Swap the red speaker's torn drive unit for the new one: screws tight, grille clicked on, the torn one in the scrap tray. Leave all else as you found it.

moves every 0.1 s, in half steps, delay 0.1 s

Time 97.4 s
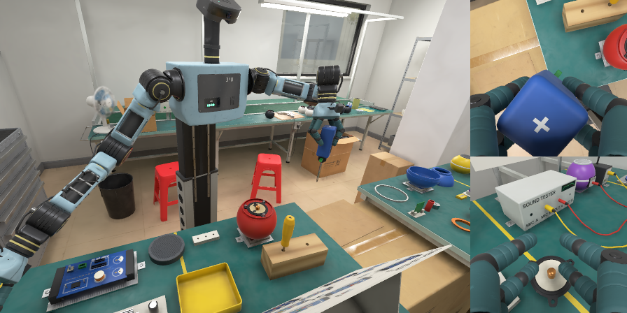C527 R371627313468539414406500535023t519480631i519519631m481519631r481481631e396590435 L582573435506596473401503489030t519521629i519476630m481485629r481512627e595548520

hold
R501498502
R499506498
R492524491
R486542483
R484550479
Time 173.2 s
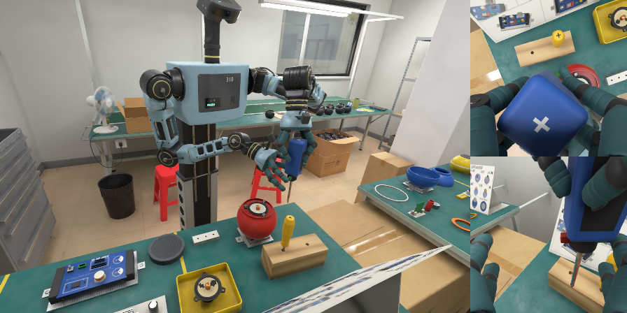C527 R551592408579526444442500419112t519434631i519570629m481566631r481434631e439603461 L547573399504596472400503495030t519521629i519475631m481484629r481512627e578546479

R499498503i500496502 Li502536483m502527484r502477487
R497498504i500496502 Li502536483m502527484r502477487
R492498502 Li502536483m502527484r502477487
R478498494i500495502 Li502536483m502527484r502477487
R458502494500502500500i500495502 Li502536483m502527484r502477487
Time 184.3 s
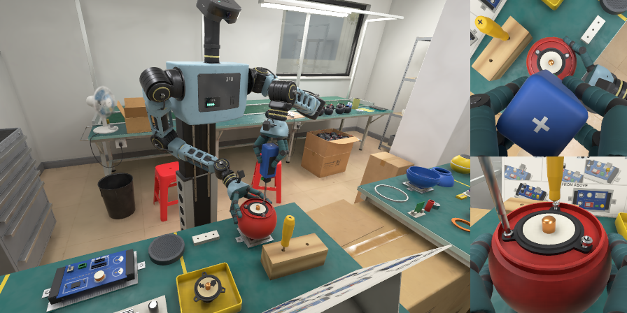C527 R523631409555531422418500442112t519436630i519567630m481571628r481431629e426597484 L532584414488596474414503551030t520521629i519475631m481485628r481512627e582554487

Ri502450503m502450506r502540506
Ri502450503m502449506r502540506
Ri502450503m502449506r502540506
Ri502450503m502449506r502540506
Ri502450503m502449506r502540506
Ri502450503m502449506r502540506 L497508499
Ri502449503m502449506r502540506 L497502499
Ri502449503m502449506r502540506 L497498499
Ri502449503m502449506r502540506
Ri502449503m502448506r502540506 L497496499500502500500
Ri502449503m502448506r502540506 L496498500500494500500
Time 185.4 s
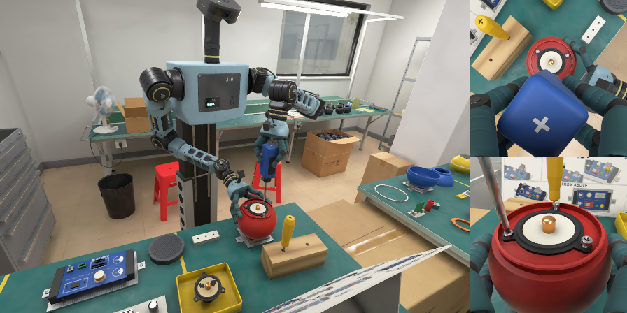C527 R523631409555531422418500442112t519436630i519567630m481571628r481431629e426597484 L532584414488596474414503551030t520521629i519475631m481485628r481513627e582554486

Ri502449503m502449506r502540506 L496498500498486501500
Rt498531504i502449503m502449506r502540506 L494498501498480501500
Ri502449503m502449506r502540506 L496496500500480500500
Ri502449503m502449506r502540506 L497494502
Ri502449503m502448505r502540506 L498490501500494500500
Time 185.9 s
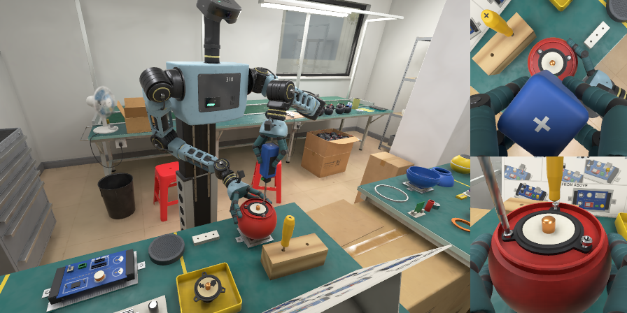C527 R523631409555531423419500442112t519436630i519567630m481571628r481431629e426597484 L532584414491596473409503541029t520521629i519476631m481485629r481512627e581554486

Ri502450503m502448505r502540506 L498486501
Ri502450503m502449505r502540506 L498482501
Ri502450503m502449505r502540506 L497478499
Ri502450503m502449505r502540506 L496476493500504500500
Ri502450503m502448505r502540506 L495482471500508500500
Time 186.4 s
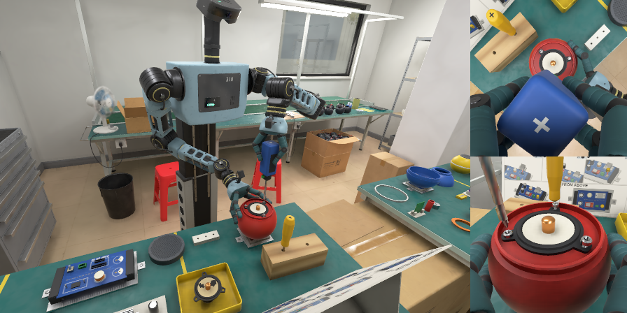C527 R523631409555531423419500442112t519435630i519566630m481571628r481431629e426597484 L532581414492596473408503538029t520521629i519476631m481485629r481512627e581553485

Ri502450503m502448505r502540506 L493490447500514500500
Ri502449503m502448505r502540506 L491496427497518499500
Ri502449503m502449505r502540506 L491498423497520499500
Ri502449503m502448505r502540506 L491502434497518499500
Ri502450503m502448505r502540506 L492504454
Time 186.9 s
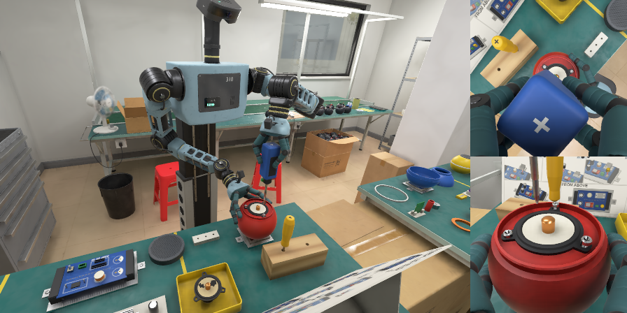C527 R523631409555531423419500442112t519435630i519566630m481570628r481431629e426597484 L530579403489596474412503547029t520521629i519476631m481485629r481512627e576551478

Ri502450503m502449505r502540506 L495502475497506499500
Ri502450503m502449505r502540506
Ri502450503m502449505r502540506
Ri502450503m502449505r502540506
Ri502450503m502449505r502539506
